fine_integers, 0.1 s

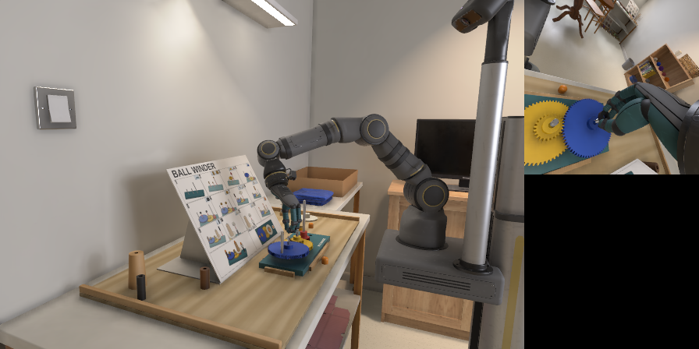R 385 317 112, 0 0 -100, -77 64 0, 12, tips 13 25 105, 20 51 105, 5 48 105. Base. Camera 89 1149 391, 41 -90 -15, -91 -42 1
38498,31681,11179,-13360,28416,-49,1165,1304,2528,10452,1999,5101,10486,542,4804,10499,0,0,0

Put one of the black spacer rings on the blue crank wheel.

38709,32120,10915,-13355,28419,-51,23,1411,3647,10144,1899,4533,10303,503,4241,10232,3,-20,0
